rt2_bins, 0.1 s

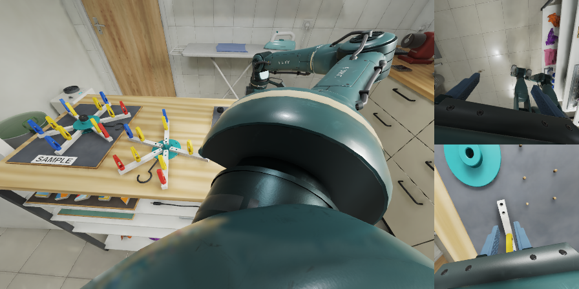R 182 -694 53, 1 0 -100, -39 92 -1, 31. L 292 319 165, 0 0 -100, 0 -100 0, 110. Base. Head -65 45. Camera 64 -74 459, 30 -64 -70, -90 -43 0

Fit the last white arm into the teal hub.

0 128 128 122 128 128 128 184 128 128 128 128 128 128 0 128 128 128 128 128
